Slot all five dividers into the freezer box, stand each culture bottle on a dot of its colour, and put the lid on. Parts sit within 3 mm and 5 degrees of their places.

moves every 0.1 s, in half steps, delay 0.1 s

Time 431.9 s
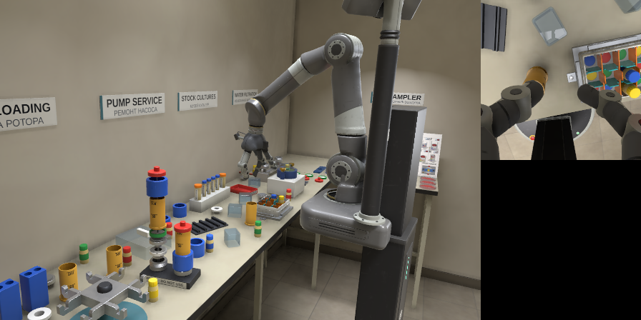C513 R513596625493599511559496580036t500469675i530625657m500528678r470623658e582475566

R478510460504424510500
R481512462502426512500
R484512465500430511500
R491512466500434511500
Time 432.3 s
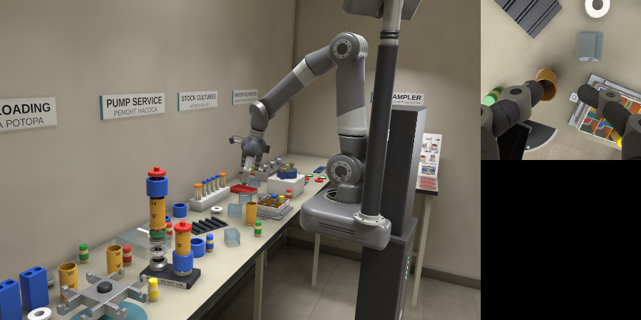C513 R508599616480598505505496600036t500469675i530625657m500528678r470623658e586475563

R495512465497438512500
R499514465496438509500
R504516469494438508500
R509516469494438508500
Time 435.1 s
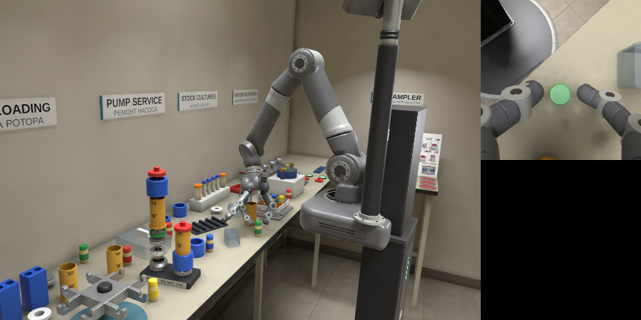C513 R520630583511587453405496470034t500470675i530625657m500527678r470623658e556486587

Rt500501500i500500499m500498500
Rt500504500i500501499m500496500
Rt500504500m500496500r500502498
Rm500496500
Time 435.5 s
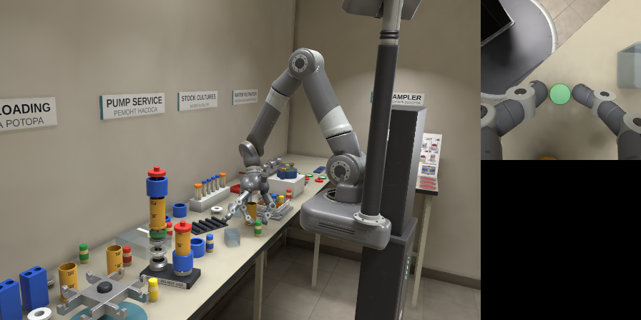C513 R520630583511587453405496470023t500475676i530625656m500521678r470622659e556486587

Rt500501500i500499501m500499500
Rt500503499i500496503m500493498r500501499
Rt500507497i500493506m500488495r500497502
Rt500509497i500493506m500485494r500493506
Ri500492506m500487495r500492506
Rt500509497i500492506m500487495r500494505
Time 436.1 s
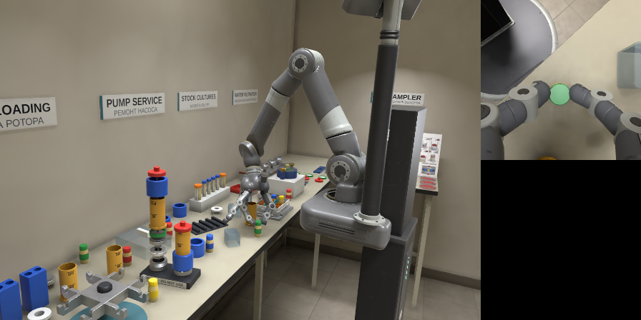C513 R520630583511587453405496470019t500477675i530620661m500519677r470617664e556486587

Ri500492506r500495504
Ri500492505r500494504
R500498500i500492505r500496503
R500480500i500492505r500498501
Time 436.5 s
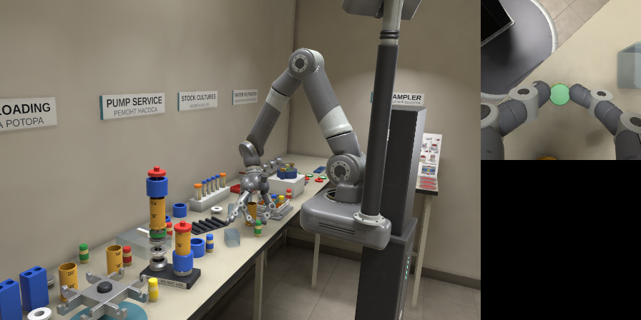C513 R520630583511587453405496470019t500477675i530611668m500519677r470610669e556486587

R501456503i500492505
R505430515500506500500i500492505
R510416532500512500500
R520418556498524499500
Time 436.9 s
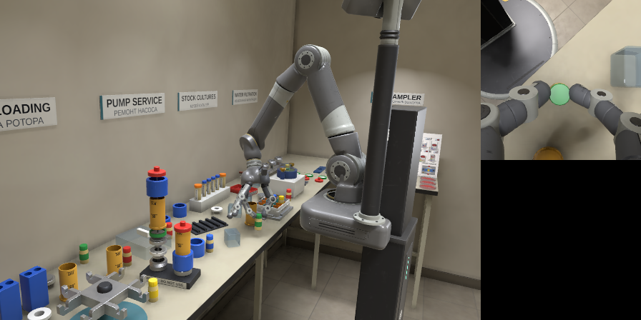C513 R520621584510588453404496472019t500477675i530601674m500519677r470603673e563483582

R528428579498534499500
R533442596499540497500i500500499
R537458604499542497500
R537478609498542499500
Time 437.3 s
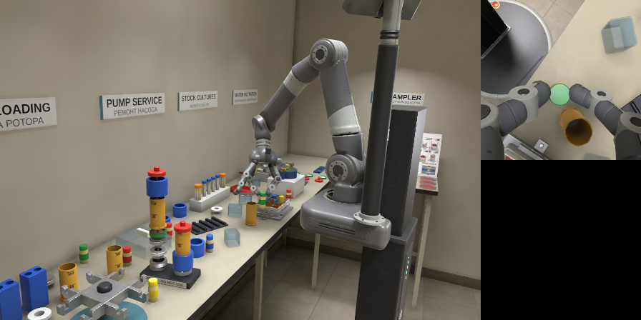C513 R525605600499588452400496495019t500477675i530598676m500519677r470603674e574479578

R539496609500542500500i500497501
R537512609501542498500
R534524605501540498500
R528530599500532500500
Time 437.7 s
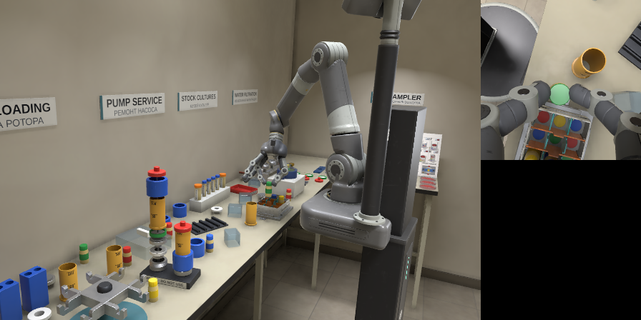C513 R533603625484587454404497528018t500477675i530596676m500519677r470603674e575481586

R524528588500524500500
R518522566502514501500
R510516543502506501500
R505508519
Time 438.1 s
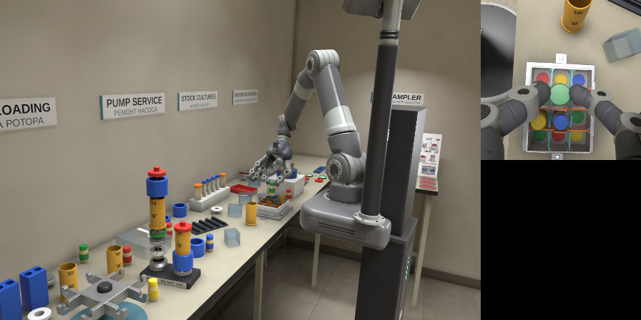C513 R538609644475587457411497546018t500477675i530595676m500519677r470603674e573486599

R502504505503500499500
hold
hold
R495512496
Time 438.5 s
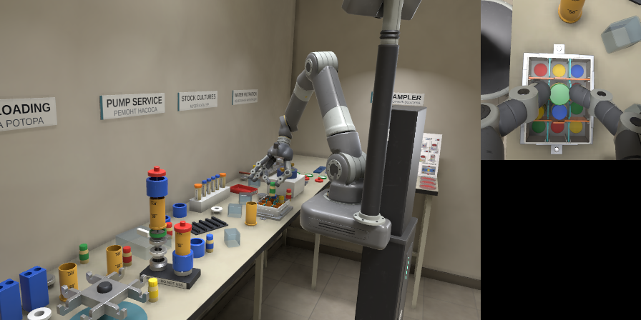C513 R539610647475587458411497546018t500477675i530595676m500519677r470603674e572487601

R490528494
R492542494
R498550499
R502550501
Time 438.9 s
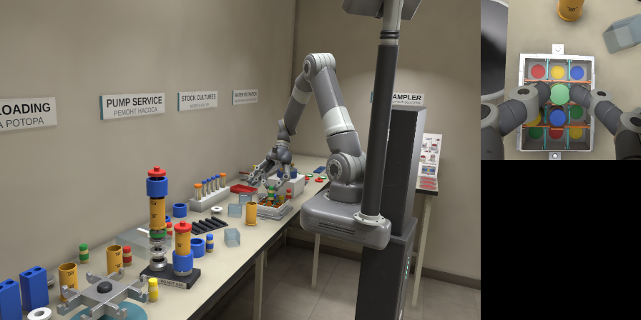C513 R537616646475587458411497546018t500477675i530595676m500519677r470603674e571489603

R500544500
R500532500
R500520500t500507498m500490497r500504498
R501510498t500502499m500497499r500502499
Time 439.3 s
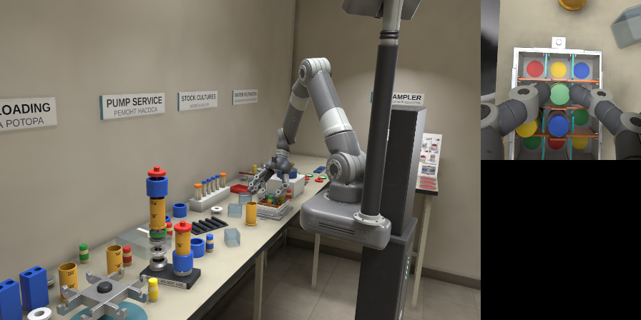C513 R537625646475587458411497546018t500477675i530595676m500519677r470603674e568493609

Rt500499500m500501500r500499500
R500502500t500498500m500502500r500498501
Rt500497500m500503500
hold
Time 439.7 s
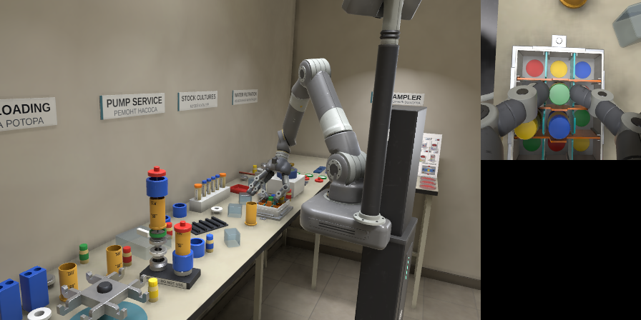C513 R537626646475587459411496546021t500475675i530595676m500520677r470602674e568493609

Rt500498500i500504498m500505501r500503498
Rm500505501
Rt500501500m500506501
Rt500501500
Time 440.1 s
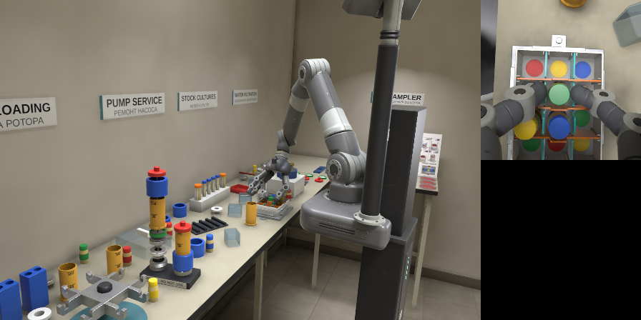C513 R537627646475587459411496546025t500473676i530597675m500521677r470604672e568493609

Rt500501500i500512493m500502501r500508495
Rt500499500i500516491r500514490
Ri500516490
R500496500i500513491
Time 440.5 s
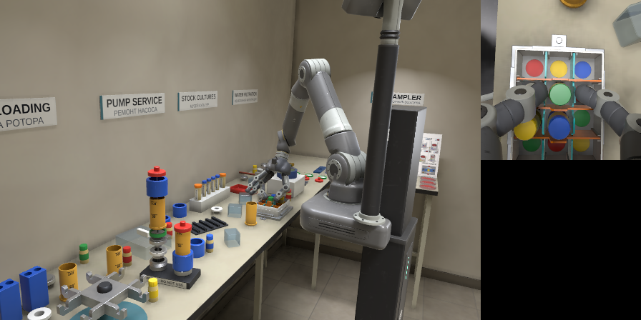C513 R537627646475588459411497546029t500474676i530607670m500526678r470612667e568493609

R500480500i500511491r500505496
R499462497i500509493r500505496
R484458482r500505496
R465462464t500497500m500503500r500505495
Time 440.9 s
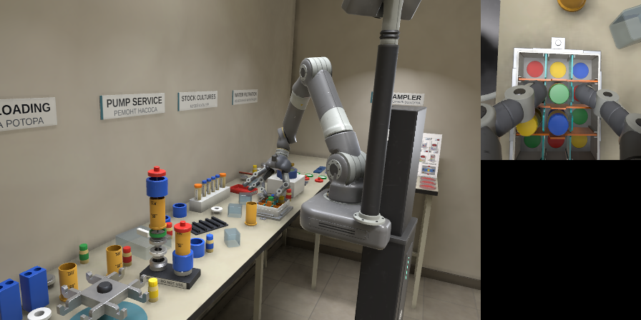C513 R537622646475588459411496546030t500473676i530622659m500526678r470618663e569491606

R440468442500498500500r500505496
R422474426500496500500
R414480414501494498500
R411484413503494499500r500504496
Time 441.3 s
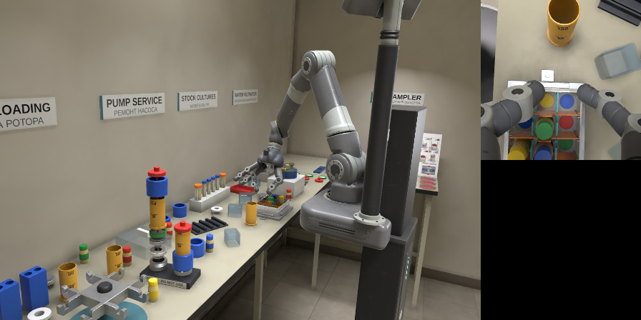C513 R525615633476588459411496545035t500470676i530624657m500528678r470621660e569486596

R411486413502492501500
R413488414502492501500
R412490415503492499500r500504496
R411492413503490499500
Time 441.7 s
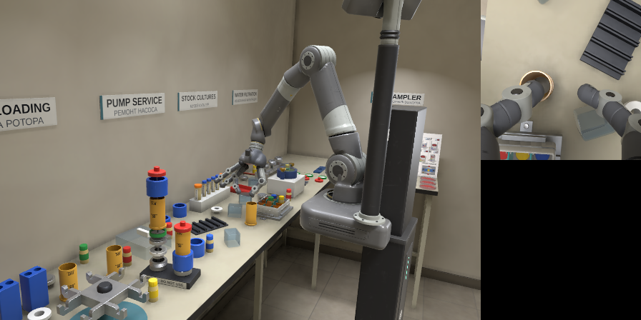C513 R506612614479589459408496540036t500470676i530624657m500529678r470621660e566483586

R411492413502490501500
R411494413502492501500
R413496414502492501500
R411498413502492501500e458512476
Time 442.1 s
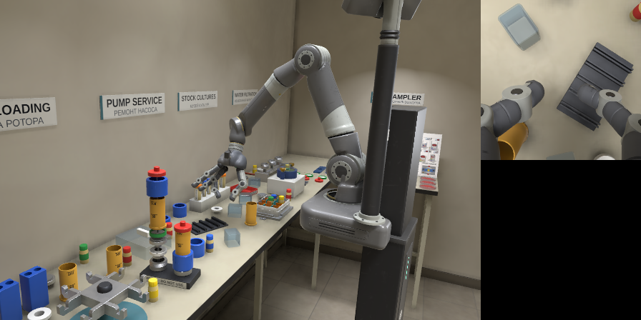C513 R486610594483590460406497533036t500470676i530624657m500529678r470621660e560483581

R410502415504492502500
R411504413504492502500
R413506414502492501500
R413508414502492501500
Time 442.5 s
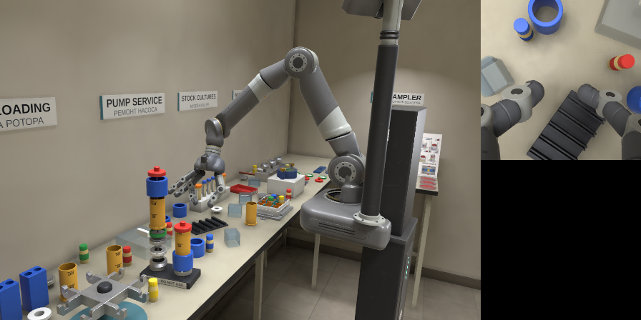C513 R466611574486591461404497527036t500470676i530624657m500529678r470621660e549487575

R413510414504492502500
R413512414504492502500
R412512415502492501500
R411514417502492501500
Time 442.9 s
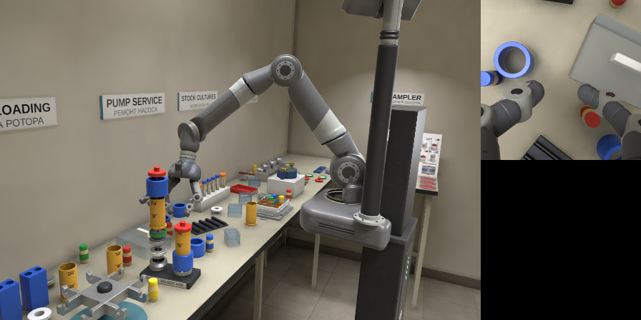C513 R447613554489592462402497520036t500470676i530624657m500529678r470621660e535494570

R412516415504494502500
R413516414504494502500
R417514420501496503500
R423514429
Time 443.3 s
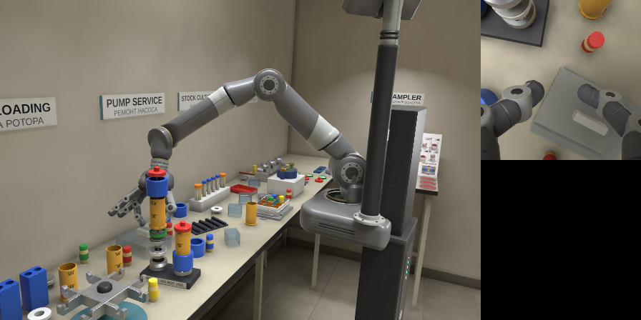C513 R427616535492593464401498514036t500470676i530624657m500529678r470621660e521507562

R442512447
R462508467499500502500
R481502488
R494500498
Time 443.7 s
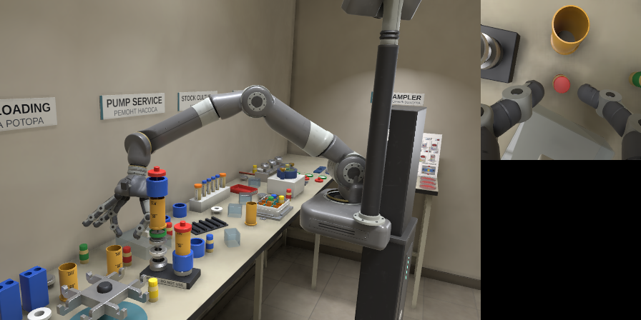C513 R415619522493593464401497513036t500470676i530624657m500529678r470621660e511519555

hold
hold
hold
hold
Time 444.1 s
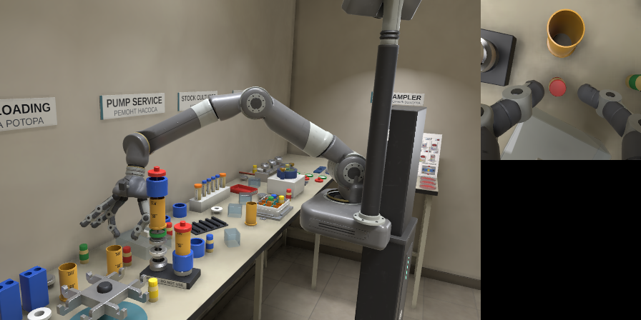C513 R414619521492593463401497513036t500470676i530624657m500529678r470621660e511519555

R499498502
hold
hold
hold
R502524501
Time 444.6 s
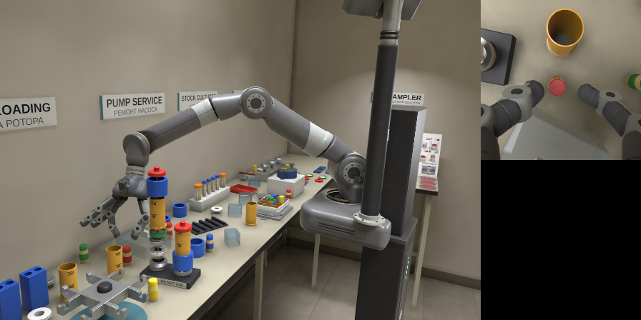C513 R414619521492593463401497513036t500470676i530624657m500529678r470621660e511519555

R504548500
R504554500e490516494
R502542501
R502524501
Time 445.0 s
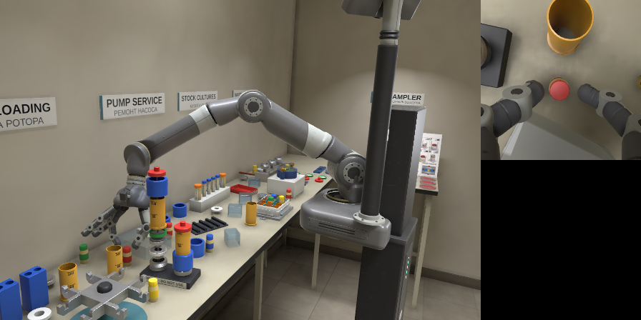C513 R414628521492593463401497513036t500470676i530624657m500529678r470621660e509522555

hold
hold
Rt500504500m500495500r500503497
Rt500507500m500493500
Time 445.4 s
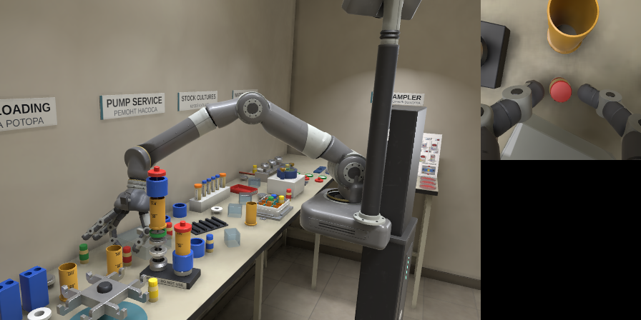C513 R414630521492593463401497513036t500470676i530624657m500529678r470621660e509523555

R500500500t500503500i500499501m500495499r500503498
Rt500502500i500501500m500497500r500504496
Rt500504500m500495500
hold
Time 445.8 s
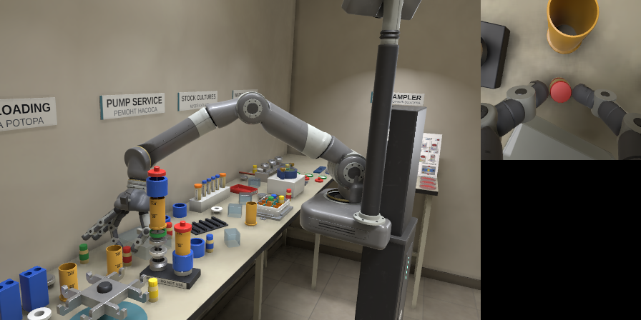C513 R414630521492593463401497513025t500474676i530625657m500523678r470623659e509523554

Rt500504500m500496500
Rt500501500m500497499
Rt500504499i500498501m500491497r500496503
Rt500508497i500494505m500486494r500493506
Rt500509496i500491507m500485494r500492506
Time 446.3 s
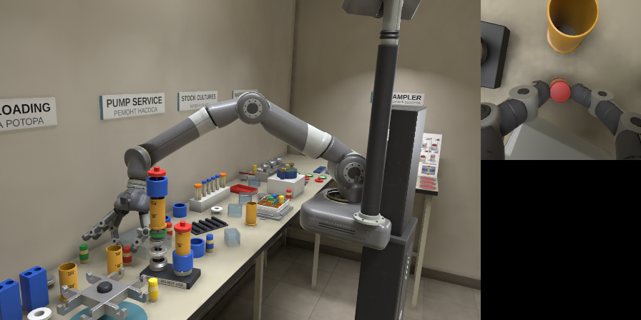C513 R414630521492593463401497513020t500476676i530622660m500520678r470623658e509523554

Rt500510497i500492506m500485495r500492506
Rt500510497i500495504r500492506
Ri500498501r500492505
Rr500492505
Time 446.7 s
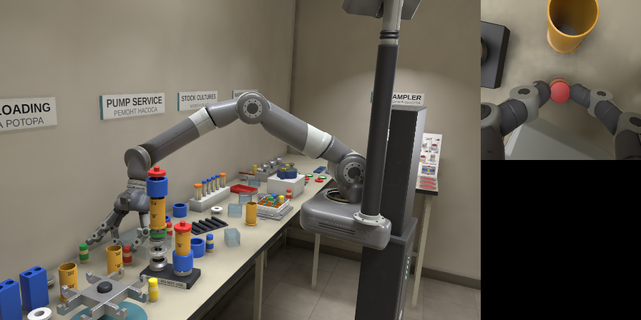C513 R414630521492593463401497513019t500477676i530608670m500519678r470613666e509523554

R500496500i500500499r500492505
R500476500r500493504
R503452503i500504498r500493504
R515428517r500493504
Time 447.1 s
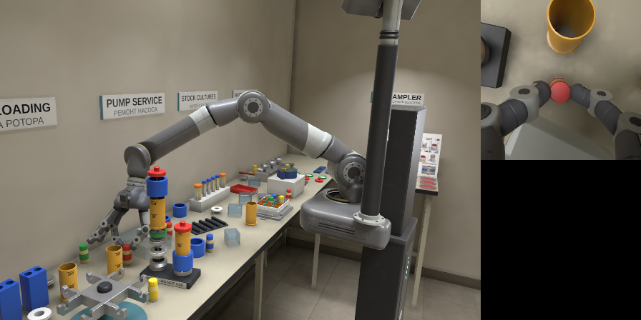C513 R414627521492593463401496513019t500477676i530603673m500519678r470604671e509522554

R530420537500504500500
R551430560500510500500t500509497r500494503
R569446579500516500500
R578462589501522498500i500499500m500486495r500496502
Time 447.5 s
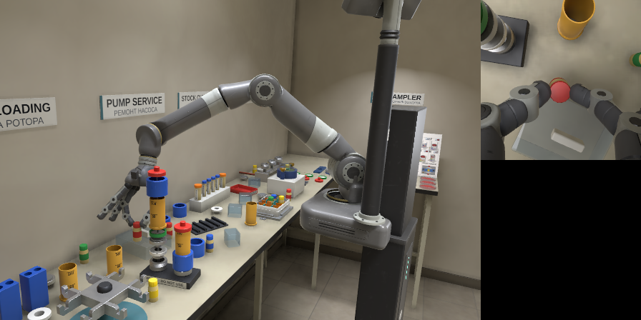C513 R423611532489593464402496519019t500477676i530608670m500519678r470597675e518509558

R580474594501528498500
R580482594499532497500i500498501
R582486595499534497500i500495503
R582490593501534498500
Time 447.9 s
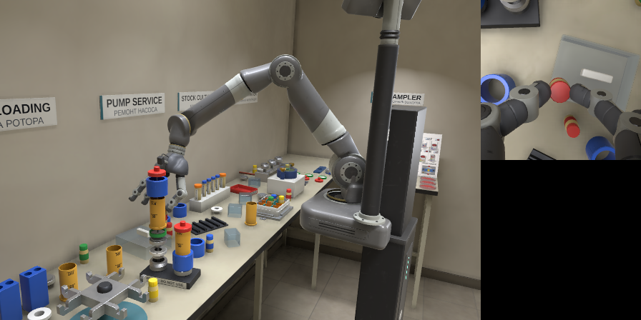C513 R440606553481592467409496541019t500477676i530606671m500519678r470594676e536493564

R584492589501532498500
R584496589501532498500
R586500590501534498500
R587502588501534498500
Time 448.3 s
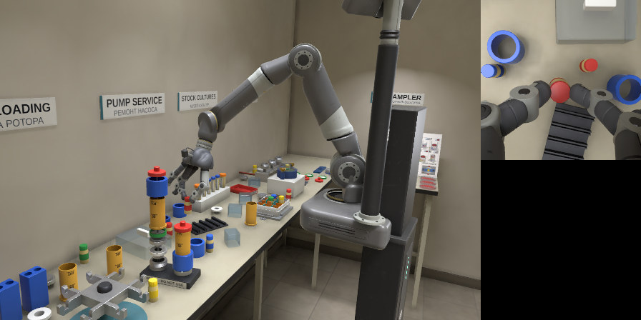C513 R458604573473592473422496563019t500477676i530602674m500519678r470594676e552484567

R587504588501534498500
R587504588501534498500
R585504588501532498500
R585504588501532498500
